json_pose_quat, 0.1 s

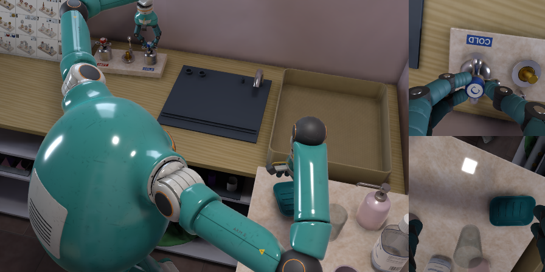R 303 -383 254, 0 1 -100, 50 87 0, 126, tips 0 -75 146, 12 74 147, -12 74 147. L 506 552 130, 0 -1 -100, -72 70 -1, 15, tips 0 16 146, 12 -14 146, -12 -17 147. Base. Camera -314 -738 1187, 45 51 -73, 76 -65 1
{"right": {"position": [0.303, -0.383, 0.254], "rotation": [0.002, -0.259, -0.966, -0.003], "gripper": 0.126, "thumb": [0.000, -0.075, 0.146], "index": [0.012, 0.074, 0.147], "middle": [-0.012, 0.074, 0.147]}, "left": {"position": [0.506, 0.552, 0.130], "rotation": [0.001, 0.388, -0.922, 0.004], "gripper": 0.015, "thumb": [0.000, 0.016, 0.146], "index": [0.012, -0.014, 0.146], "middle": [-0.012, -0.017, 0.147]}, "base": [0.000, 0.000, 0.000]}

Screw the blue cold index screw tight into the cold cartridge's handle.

{"right": {"position": [0.303, -0.382, 0.254]}, "left": {"position": [0.506, 0.553, 0.130], "rotation": [0.002, 0.148, -0.989, 0.004], "gripper": 0.000, "thumb": [0.000, 0.006, 0.142], "index": [0.012, -0.008, 0.144], "middle": [-0.012, -0.009, 0.144]}}
